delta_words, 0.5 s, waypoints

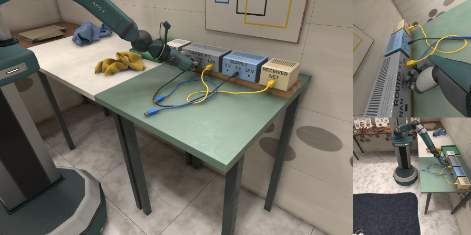R 55 359 907, 59 37 72, 56 45 -69, 0, tips 9 40 122, 24 51 124, 6 45 63. Base. Camera 417, -4 56 83, 100 7 0

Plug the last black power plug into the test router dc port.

R right 1 down 1 near 1t508506500i494495498m500500500
